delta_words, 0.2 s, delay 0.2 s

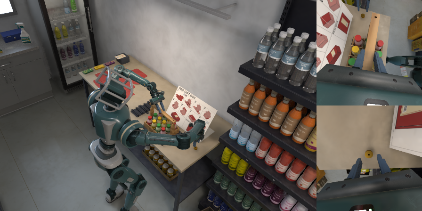R 332 1416 1214, 0 100 0, 62 0 78, 45. L 63 1263 1411, 41 77 -49, -77 0 -64, 27. Base. Camera 2331, 2 65 76, 100 -3 0

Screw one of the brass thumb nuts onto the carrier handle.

R down 19 near 2 ccw 1 L left 1 down 6 away 1 tipaway 0 close 25 B500500500
